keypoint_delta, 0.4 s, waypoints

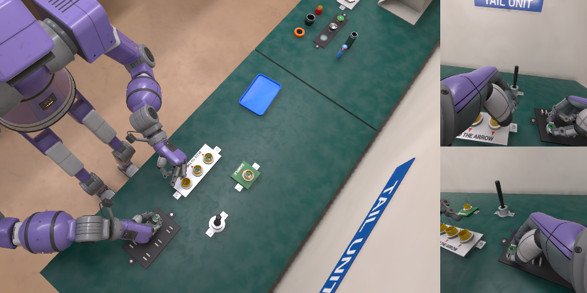R -163 1094 184, 34 77 53, 84 0 -54, 6, tips 15 32 124, 15 62 125, 7 45 64, -10 42 57. L -104 1018 282, -2 71 -71, -93 25 27, 0, tips 21 -44 81, 18 -48 125, 6 -43 75, -10 -40 66. Base. Camera 1128, 4 93 37, 100 -5 0

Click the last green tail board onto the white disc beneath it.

R500505500505500497495500503t501509497i501491497m500500500r500499500 L496502494502500502501500502t500500500i500499500m500501500r500500500 B500500500
